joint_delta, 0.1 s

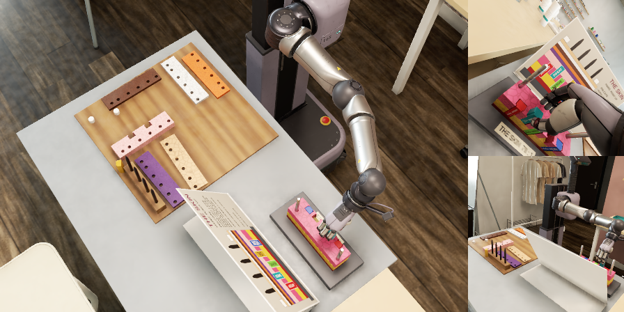R joints 82 -9 -112 48 79 -76 55, 616 -395 131, 1 -4 -100, 0 -100 4, 27, tips 12 19 105, 18 59 105, 3 59 105, -10 59 102. Torso joints 735. Base. Camera 865 -874 1576, -37 24 -90, 58 81 -2

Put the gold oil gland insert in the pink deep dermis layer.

R559507486496485455464502t500500500i500501500m500502500r500502500 B500500500
